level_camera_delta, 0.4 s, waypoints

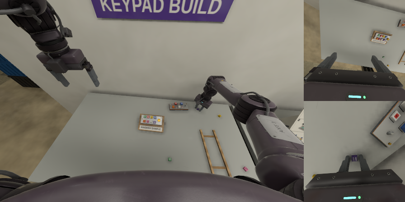R 379 684 465, 0 100 0, -67 0 74, 29. L -275 264 299, 0 100 0, 100 0 0, 110. Base. Head 0 51. Camera 696, 0 78 62, 100 0 0

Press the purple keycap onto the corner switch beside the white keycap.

R500500500499500500471 L500500500500500500500 B500500500
